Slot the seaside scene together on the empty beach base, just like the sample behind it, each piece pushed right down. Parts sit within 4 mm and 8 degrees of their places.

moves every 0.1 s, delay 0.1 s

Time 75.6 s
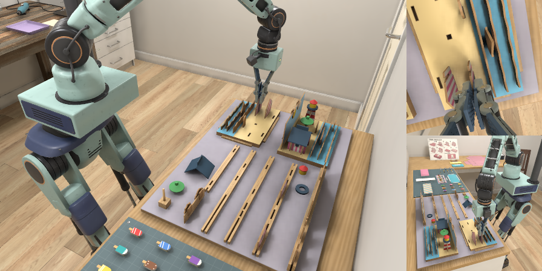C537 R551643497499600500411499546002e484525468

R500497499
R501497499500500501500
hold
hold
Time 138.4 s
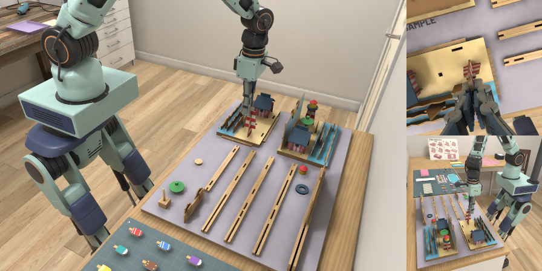C537 R535635464500600499454499411002e471512437

R501505500
R500505500
R500506500
R500506500
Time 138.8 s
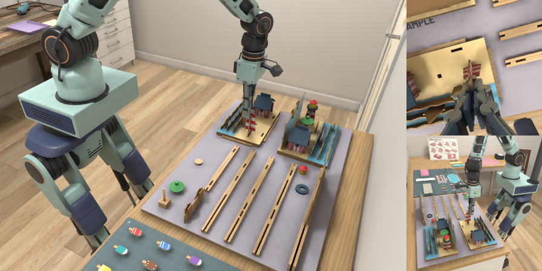C537 R535637464500600499454499411002e472513437

R500506500
R500505500
R500505500
R500505500
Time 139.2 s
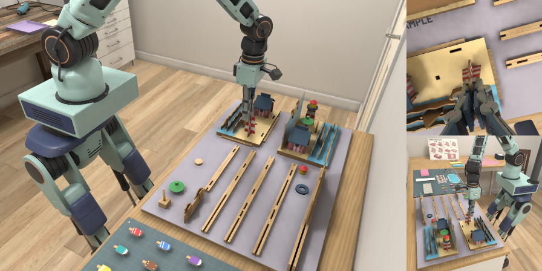C537 R535640463500600499454499411002e473514437

R500505500
R500505500
R500505500
hold
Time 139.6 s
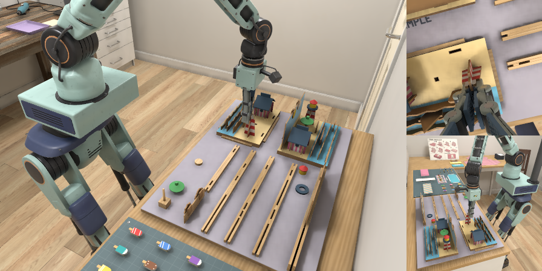C537 R535642463500600499454499411002e474515437

R500501500
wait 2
R500500500500500500540
R500500500500500500540
R500500500501500500540
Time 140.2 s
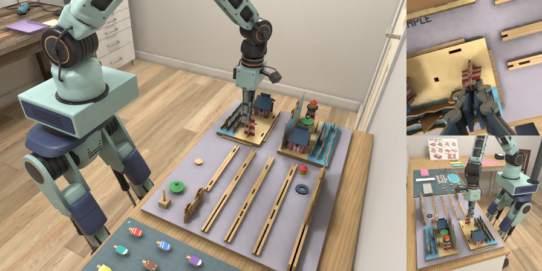C537 R535642464500600499454499411006e474515437

R500500500501500500532
hold
R500500500
R500496500
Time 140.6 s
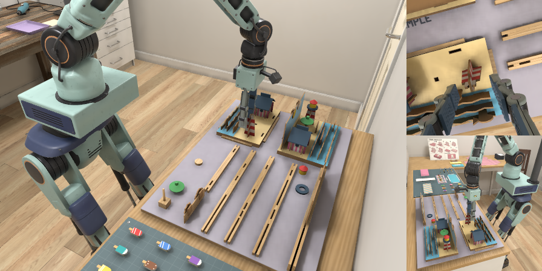C537 R535642463500600500454500411049e474515437

R500485500
R501475499e488488504
R503470494500501500500e487487502
R508471486500502500500
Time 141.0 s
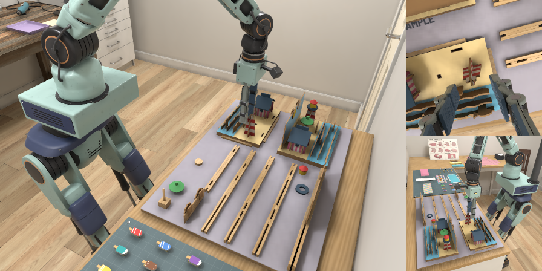C537 R535636463500600500455500411049e471512437

R515476474500503500500
R521482464500505501500
R523488459500506501500
R524493457500505500500
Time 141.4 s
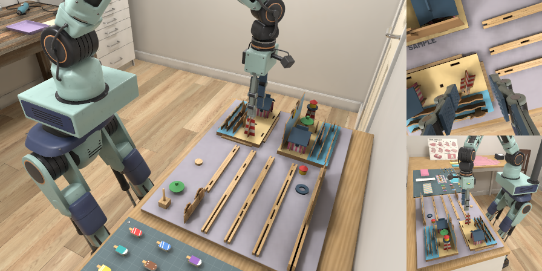C537 R541625453500600500450500413049e468511434

R524499456499505500500
R525506456499506500500
R525513457500506499500
R524519456500505499500
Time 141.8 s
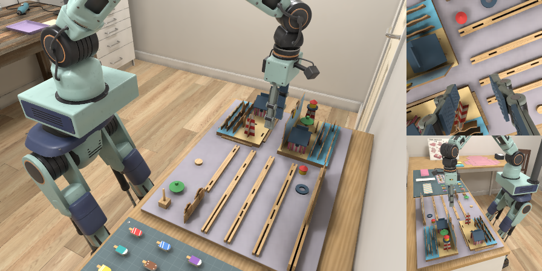C537 R551625434499600500443499418049e473517427

R524523456499505499500
R523526459499505500500
R521528463500505499500
R517528468500504499500
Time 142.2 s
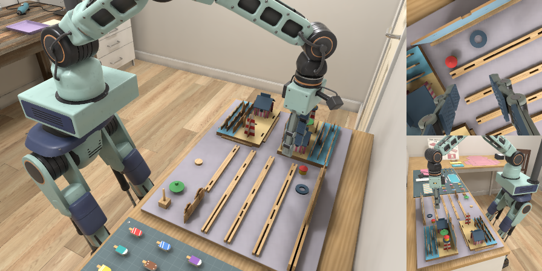C537 R561634415499600500437499423049e481531420

R514526475499503499500
R510524483499502499500
R506519491
R503513495499501499500
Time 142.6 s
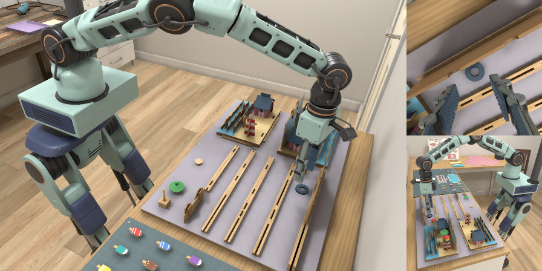C537 R567646404499600500433499426049e487545416

hold
hold
R500499500500500500500
R500500500
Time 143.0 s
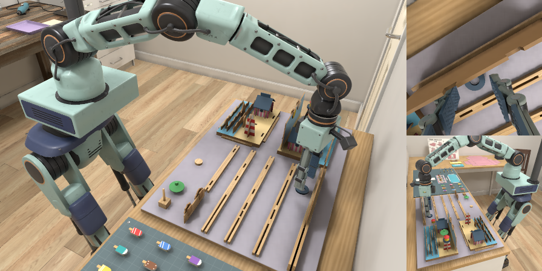C537 R568649403500600499432499426049e488547416

hold
R500504500
R499513500
R499519500
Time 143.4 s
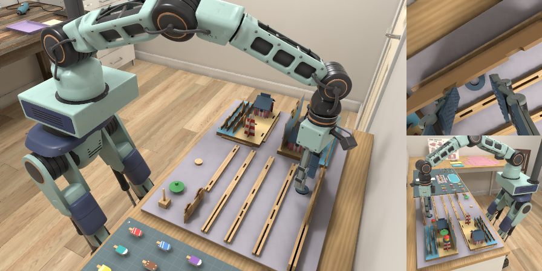C537 R568649403499600499432499426049e488547416

R500517500
R500511500
hold
hold
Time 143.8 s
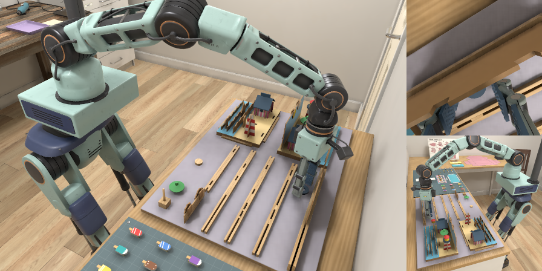C537 R568656403499600499432499426049e489551415

hold
R500500500500500500460
R500500500500500500460
R500500500500500500460
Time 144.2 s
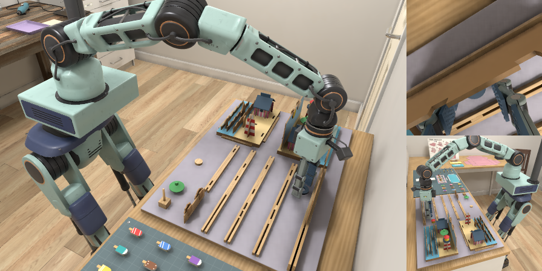C537 R568656403499600499432499426048e489551415

R500500500500500500460
R500500500500500500490
R500500500500500500490
R500500500500500500490
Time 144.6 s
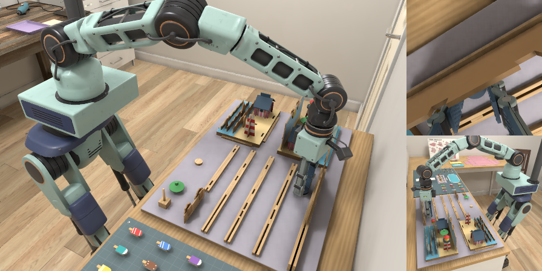C537 R568656403499600499432499426034e489551415

hold
R500497501
R499489504500501500500
R496481509500503500500
R491475517500506500500
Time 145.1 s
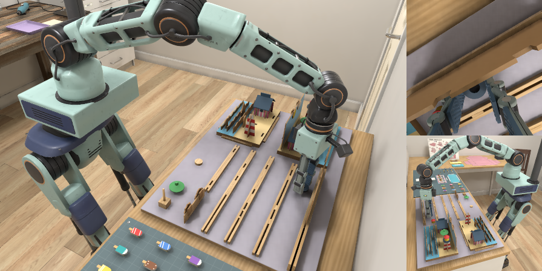C537 R568653404500600499431499427034e489549416

R487473525500508500500
R484471533500511501500
R481471539501513501500
R479473542501514501500
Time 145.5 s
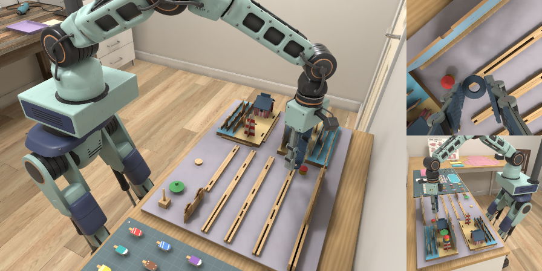C537 R562642416500600499422499438034e484535420

R478476542500515501500
R478480543500515501500
R478485543501514501500
R478490543501514501500
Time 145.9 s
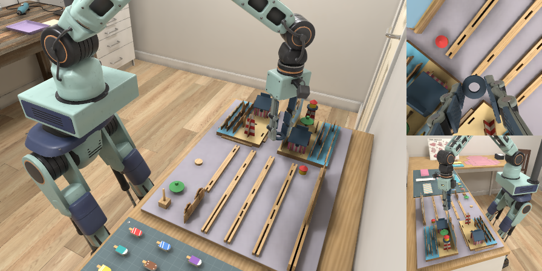C537 R552632435500600499410499456034e477520430

R479494542500514500500
R479497542500514500500
R481499538501513501500
R484501532501511501500
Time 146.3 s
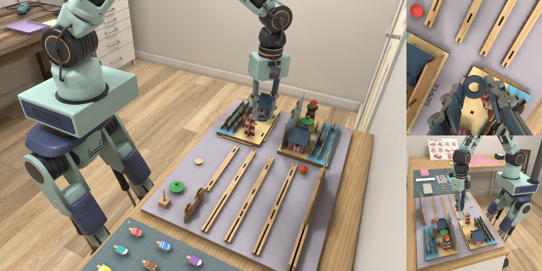C537 R543629453500600499403500476034e472512439

R488503523500508500500
R492503514500505500500
R497504507
R499505503
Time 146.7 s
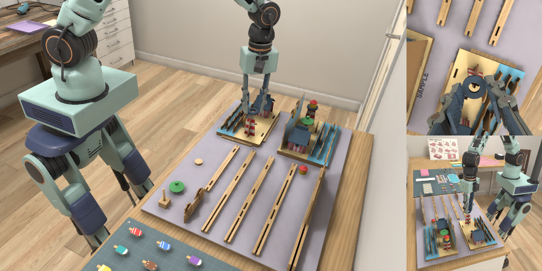C537 R539630462500600499401500486034e470509445

hold
R500501500500501500500
hold
R500501499500500500500
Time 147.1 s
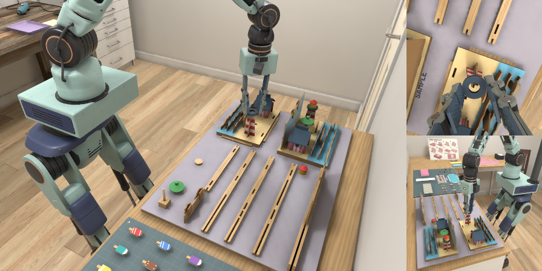C537 R539632462500600499401500487034e470510445

hold
hold
R500501499
R500502499
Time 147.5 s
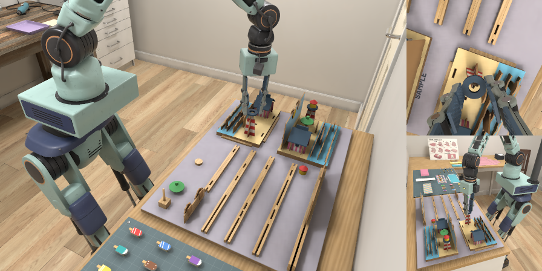C537 R539632462500600499401500487034e470510445

R500504499
R500505500
R500505500
R500505500
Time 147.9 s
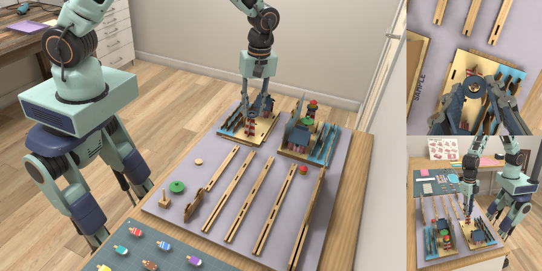C537 R539634462500600499401499487034e471510445

R500505500
R500505500
R500505500
R500505500
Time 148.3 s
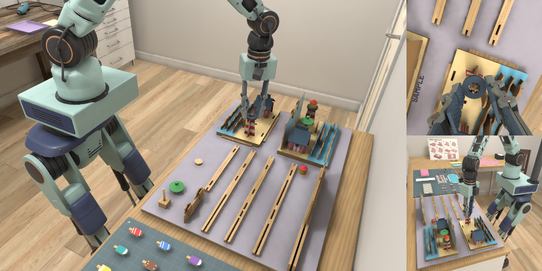C537 R539636462500600499401500487034e472511445

R500506500
hold
hold
R500501500
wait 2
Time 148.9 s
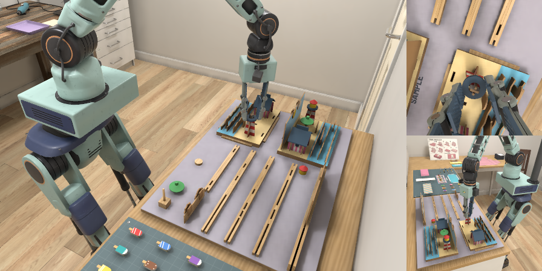C537 R539637462500600499401500487034e473512445

R499501500500500500512
hold
hold
hold
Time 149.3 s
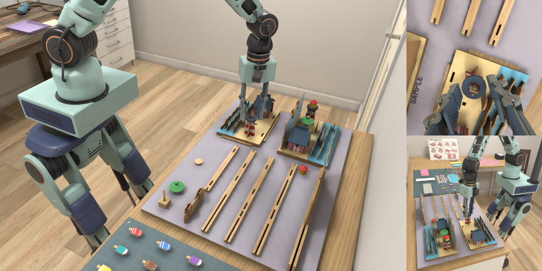C537 R538637462500600499401500487046e473512445

R501495499500499500500
R504484496500498500500
R509475491500495500500
R515472483500489500500
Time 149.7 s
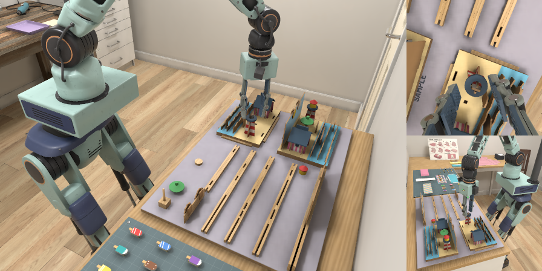C537 R540633460500600499401500484046e472511445

R521475476500485500500
R524481471500483500500
R525489471500482501500
R525495470500482500500
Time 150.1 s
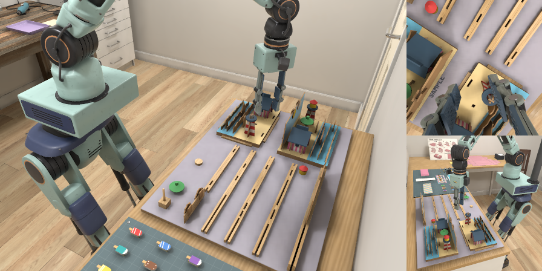C537 R549623450500600499407499462046e471512439

R525500470500482500500
R525505470500482500500
R526512471500482499500
R525520471500482499500
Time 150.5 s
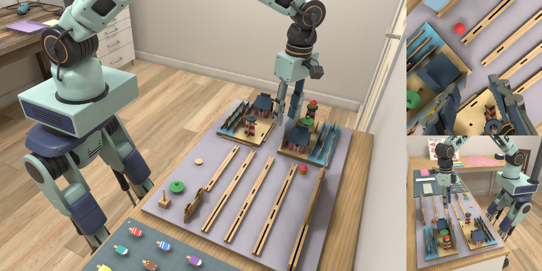C537 R559624437499600500421499439046e478520432

R523526471500483499500
R521530475500485499500
R518531479499487499500
R514530483499490499500
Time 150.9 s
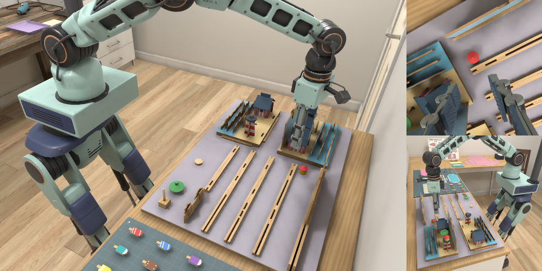C537 R569635425499600500438499422046e486535425

R511526488500493499500
R506520493500496499500
R503514497499498499500
R501506499
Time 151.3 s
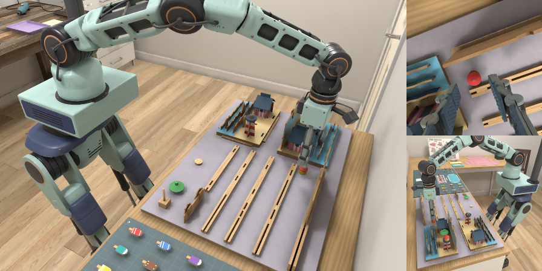C537 R573646420499600500446499416046e491545423

R500501500500500500500
hold
R500500500
R500504500
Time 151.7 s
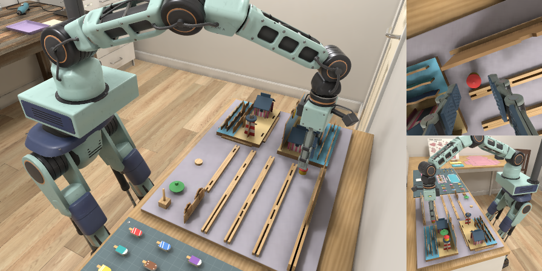C537 R573646420499600499446499416046e491546423

R500513500
R499519501
R500517501
R500511500
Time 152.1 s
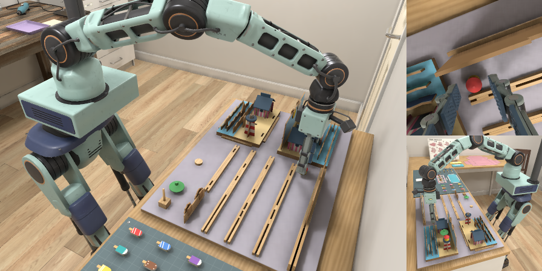C537 R573652420499600500446499416046e492549423

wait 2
R500500500
hold
R500500500500500500460
R500500500500500500460
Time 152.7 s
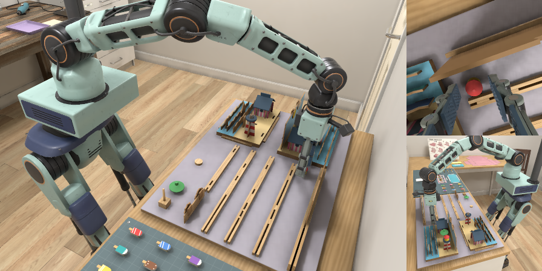C537 R573654420499600499446499416046e492550423

R500500500500500500460
hold
hold
R500500500500500500462
hold
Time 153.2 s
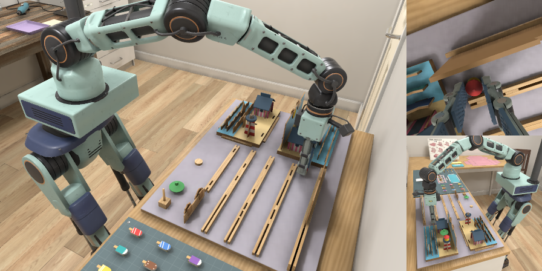C537 R573654420499600499446499416024e492550423

hold
hold
hold
R499496500
R498486502500501500500
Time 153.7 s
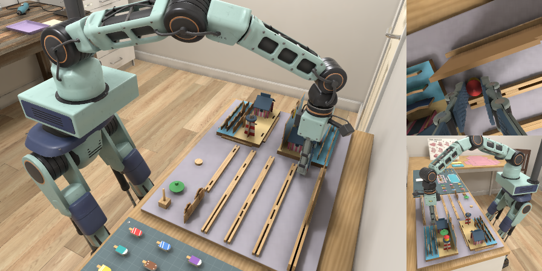C537 R573654420499600499446499416022e492550423

R496474505500503500500
R491464511500506500500
R486458517500509500500
R482455522500511501500
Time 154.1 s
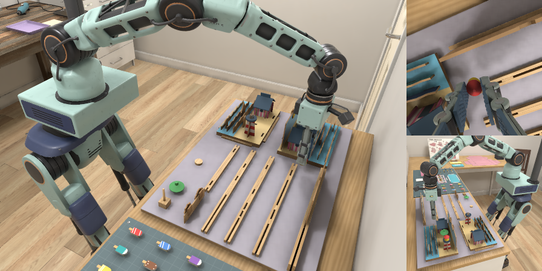C537 R571644423500600499442499418021e489542424

R479457526500513501500
R478461528501515501500
R477468528501515501500
R477478527501515501500
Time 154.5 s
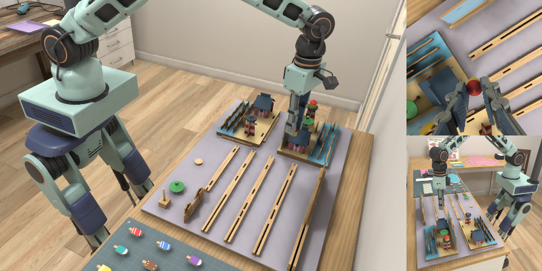C537 R562626433501600499427500431021e480524429

R477489528500515501500
R477499528500515501500
R477507527500515501500
R478512526501515500500
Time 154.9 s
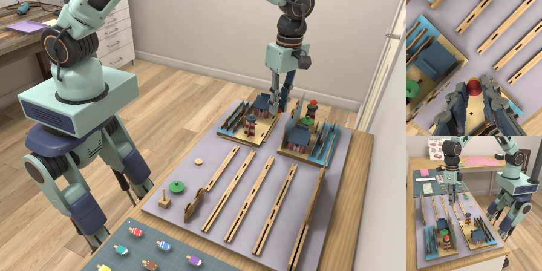C537 R552620445500600499414499449021e473514435

R478514526501514500500
R480514523500512500500
R483513520500511501500
R487509515500509501500
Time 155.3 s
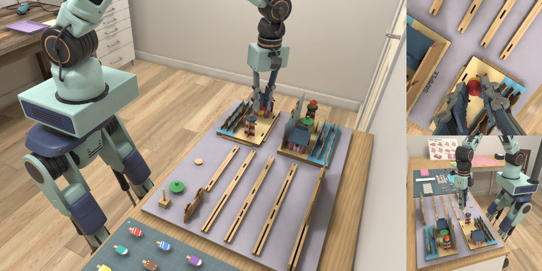C537 R543626456500600499405500468021e470510441

R491507511500506500500
R495505506500503500500
R497503503
hold
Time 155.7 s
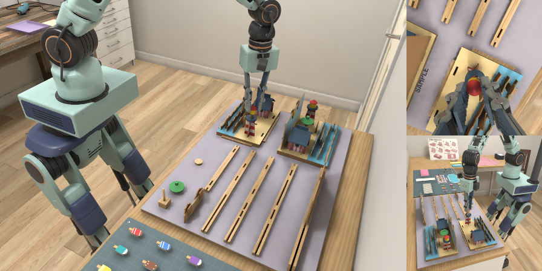C537 R539629461500600499402500478021e469509444

hold
hold
R501501500
R501502500
R500503500
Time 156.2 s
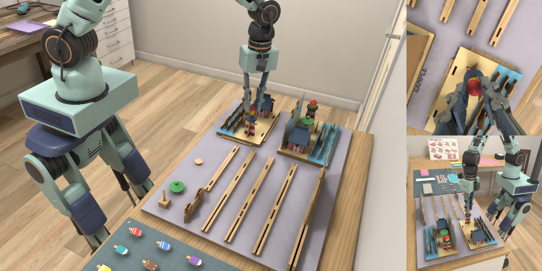C537 R538629462500600499402499478021e469509444

R500504500
R500505500
R500505500
R500505500
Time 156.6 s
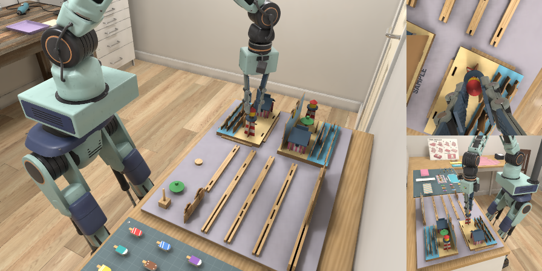C537 R539631462500600499402499478021e470510444

R500505500
R500505500
R500504500
R500503500
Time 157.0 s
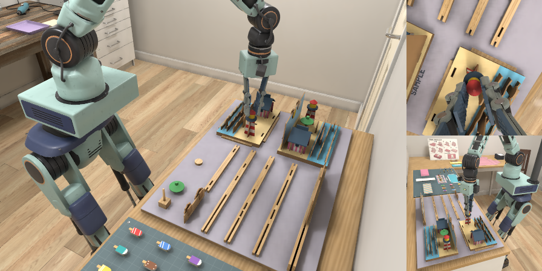C537 R539633462499600499402499478021e471511444

R500501500
R500500500
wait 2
R500500500500501500514
hold
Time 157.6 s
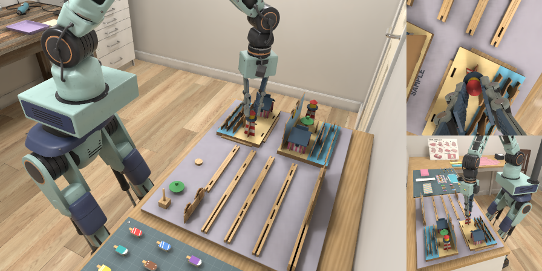C537 R539633462500600499402499478021e471511444

hold
hold
R501496499
R502486497
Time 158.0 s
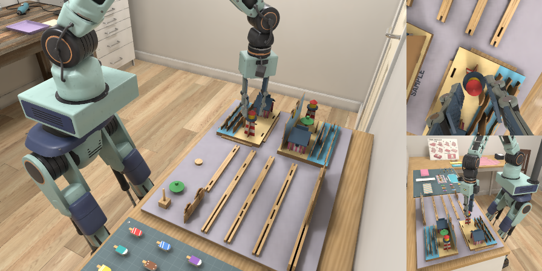C537 R538633462499600499402499479035e471511444

R505478491500502500500
R509477482501505500500
R514481473501508500500
R518487464500511500500
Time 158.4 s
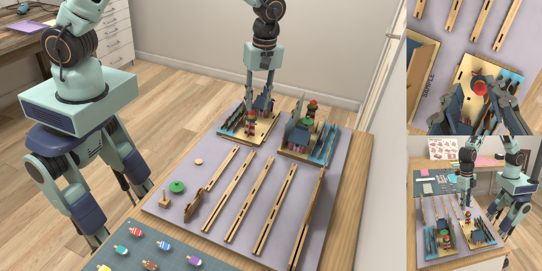C537 R541625456500600500401500484035e469509442

R521492458500512500500
R523495454500513500500
R524497454500514500500
R523499455499514500500
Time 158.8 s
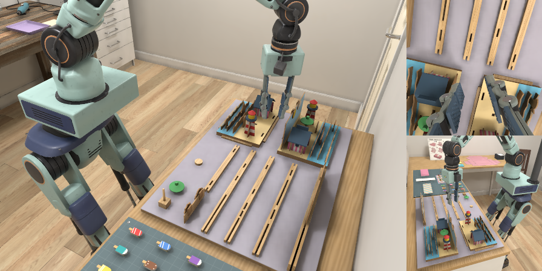C537 R550621438499600500400499502035e471512436

R523500454499513500500
R523500454500513500500
R523501454500513499500
R523503455499513499500
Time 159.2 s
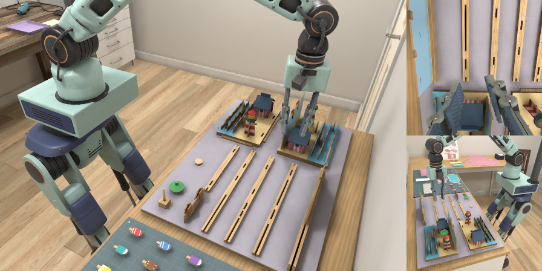C537 R560621418499600500403499523035e478521430

R522504457499512500500
R520507461499511500500
R517510466499510499500
R514514474500508499500
